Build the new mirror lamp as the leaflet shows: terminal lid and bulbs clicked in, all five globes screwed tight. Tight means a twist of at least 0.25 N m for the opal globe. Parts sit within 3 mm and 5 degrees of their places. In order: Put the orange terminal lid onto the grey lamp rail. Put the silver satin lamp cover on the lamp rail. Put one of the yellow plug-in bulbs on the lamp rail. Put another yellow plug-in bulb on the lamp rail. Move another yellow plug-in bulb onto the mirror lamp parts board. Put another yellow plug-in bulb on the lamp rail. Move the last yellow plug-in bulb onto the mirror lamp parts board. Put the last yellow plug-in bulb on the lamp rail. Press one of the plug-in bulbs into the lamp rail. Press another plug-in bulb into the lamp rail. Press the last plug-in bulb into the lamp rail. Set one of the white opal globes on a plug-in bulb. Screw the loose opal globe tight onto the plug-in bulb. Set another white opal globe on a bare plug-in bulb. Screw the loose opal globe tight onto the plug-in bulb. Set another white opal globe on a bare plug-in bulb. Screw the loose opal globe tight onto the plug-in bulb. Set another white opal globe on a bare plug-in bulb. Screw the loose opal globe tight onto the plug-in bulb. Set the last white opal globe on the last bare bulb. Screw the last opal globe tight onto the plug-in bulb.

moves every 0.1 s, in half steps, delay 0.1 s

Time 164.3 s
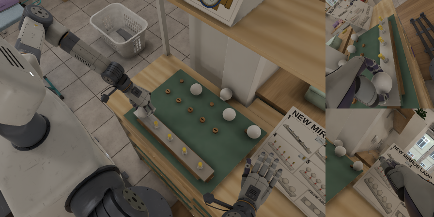C558 R551715312528588538552453572030t555604575i527643597m504653602r483645597l460623585e523632212 L452728395501600500414501550047t514484624i523423626m506423625r490458556l478458551e370633437

L500502503501540501500e537480507
L499502501500548500500
L499502501499554501500
L499502501499570501500
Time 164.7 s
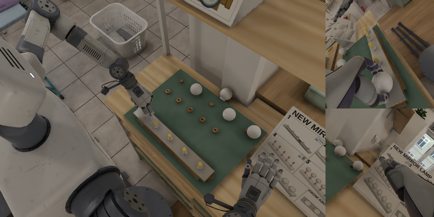C558 R551715311528588538552453572030t555604575i527643597m504653602r483645597l460623585e523632212 L452728395500600501430500571047t516484624i524422626m506423625r490458556l478458551e379628439

L500502500499590501500
L500502500499602501500e571522499
L500502500500608500500
L500502500500608500500e596510492
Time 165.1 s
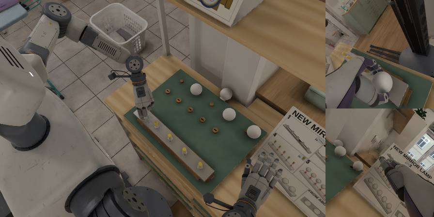C558 R551715312528588538552453572030t555604575i527643597m504653602r483645597l460623585e523632212 L452728395500600500492500600047t515483624i524422626m506423625r490458556l478458551e387634438

L500502500499608501500
L501502501500606503500e597500482
L500502500501608501500
L499502501501608501500e591490474
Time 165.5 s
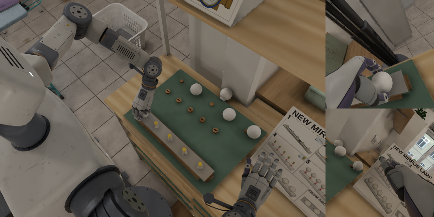C558 R551715312528588538552453572030t555604575i527643597m504653602r483645597l460623585e523632212 L452728395500600499565500576047t515483624i524422626m506423625r490458556l478458551e407635436

L500502503500608500500
L500502503500610500500
L500502503501608501500
L501502501503598500500e543498479
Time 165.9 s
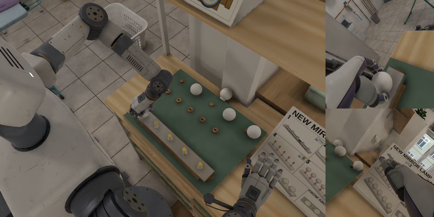C558 R551715311528588538552453572030t555604575i527643597m504653602r483645597l460623585e523632212 L452728395500600499600500508047t515483624i524422626m506423625r490458556l478458551e422633431

L501502501503580500500t501486498i499509499m500506499r500499500
L501502501500552500500t501494499i500504499m500503499
L501502501500524500500t500501500i500499500m500499500r500501500
L501502501500484500500t500503500i500497500m500498500r500501500
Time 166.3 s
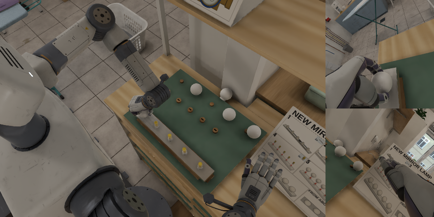C558 R551715312528588538552453572030t555604575i527643597m504653602r483645597l460623585e523632212 L452728395500600500591500459048t514484624i524421625m506422625r490457556l478458551e429632428

L500502503500446500500t500504500i500496500m500496500
L499502501500416500500t500507500i500494500m500494500r500501502l500501501
L497500500500398500500t501505500i500497500r500501506l501502505
L499500499500388500500m500498500r500501506l500501504e435516524
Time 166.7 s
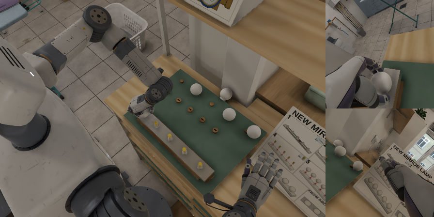C558 R551715312528588538552453572030t555604575i527643597m504653602r483645597l460623585e523632212 L452728395500600500600500501058t514489624i524416626m506417625r490459557l478459551e425635429

L500500500500386500500l501502504
L500500500500386500500r500500502l501501504e419508524
L500500500499384499500r500500502l501501504
L500500500499386499500r500500502e402502519
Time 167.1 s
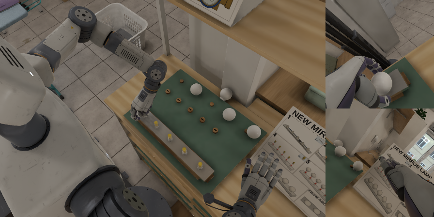C558 R551715312528588538552453572030t555604575i527643597m504653602r483645597l460623585e523632212 L452728395499600501567500575061t515491624i524416626m506416625r490459563l479461557e410638434

L499500499499386499500r500500502
L499500499499386499500r500500502e397490509
L500500500500388497500
L501498501500396497500
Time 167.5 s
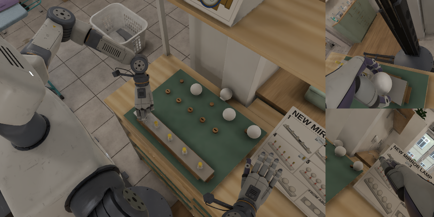C558 R551715312528588538552453572030t555604575i527643597m504653602r483645597l460623585e523632212 L452729395499600500500500600061t515491624i524416626m506416625r490459565l479461559e390638438

L501498499499412499500e439480499
L501500499500420500500
L501500499501432499500
L500498497500442497500
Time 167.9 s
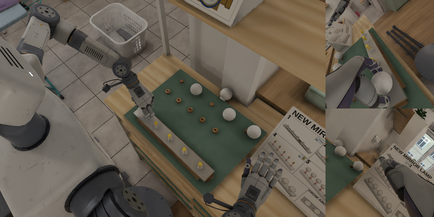C558 R551715312528588538552453572030t555604575i527643597m504653602r483645597l460623585e523632212 L452729395499600500432499573061t515491624i524416626m506416625r490459566l479461559e377634438

L498498496499448499500e460514491
L498498496500450500500e442544480
L499500501500446500500
L499500504500438500500
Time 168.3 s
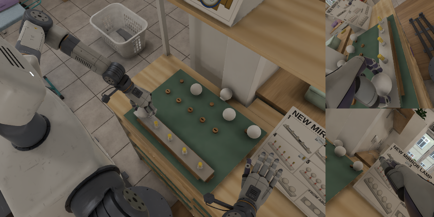C558 R551715312528588538552453572030t555604575i527643597m504653602r483645597l460623585e523632212 L452728395500600500410500543061t515491624i524416626m506416625r490459566l479461559e368636436

L500502503500432500500
L501500501503428500500
L503500503503414500500
L503500503501400499500t500495500i500504500m500505500
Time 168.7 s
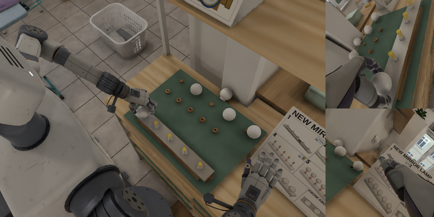C558 R551715312528588538552453572030t555604575i527643597m504653602r483645597l460623585e523632212 L452728395499600500400499494061t515491624i524416626m506416625r490459566l479461559e359647430

L501500501501404499500t500488500i500512500m500512500
L500500500501418499500t500488500i500512500m500512500
L500500500501450501500t500499500i500499500m500499500
L501500499501480501500t502494499i500498499m500498499r500500499l500499499
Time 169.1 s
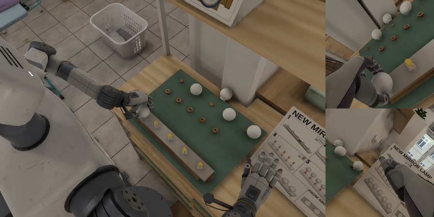C558 R551715312528588538552453572030t555604575i527643597m504653602r483645597l460623585e523632212 L452728396501600500423500436048t514486625i524424626m506424626r490459566l479461559e362662424

Lt503488498i499501499m500501498r500500497l500500498
Lt502485498i499505499m500505498l501500497
L503500500500504500500t502483498i499508500m500508499r500500497l501500497
L504500501500528500500i500509499r500500497
